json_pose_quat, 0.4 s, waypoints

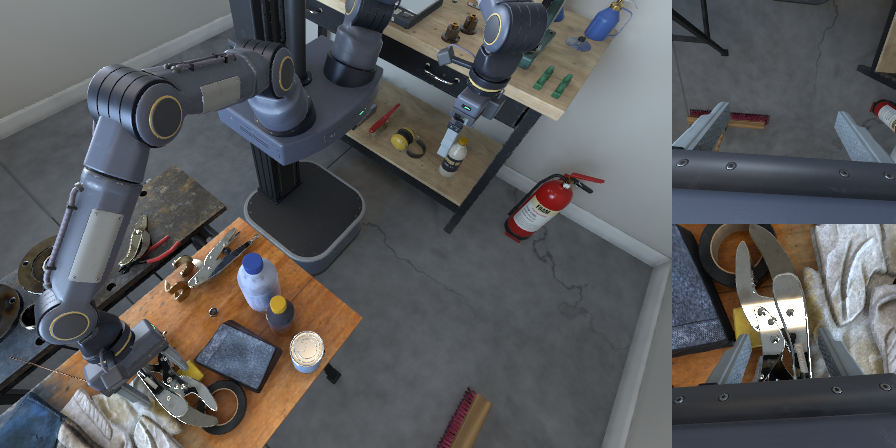R 330 -760 27, 48 -2 -88, -4 -100 0, 70. L 479 -43 237, 0 0 -100, 0 100 0, 110. Camera 579 -636 717, -28 44 -86, 77 63 7
{"right": {"position": [0.330, -0.760, 0.027], "rotation": [0.005, 0.969, -0.019, 0.248], "gripper": 0.070}, "left": {"position": [0.479, -0.043, 0.237], "rotation": [0.001, 0.000, -1.000, -0.001], "gripper": 0.110}}

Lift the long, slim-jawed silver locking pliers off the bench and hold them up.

{"right": {"position": [0.331, -0.760, 0.027], "rotation": [0.004, 0.969, -0.019, 0.247], "gripper": 0.030}, "left": {"rotation": [0.000, 0.000, -1.000, 0.000]}}
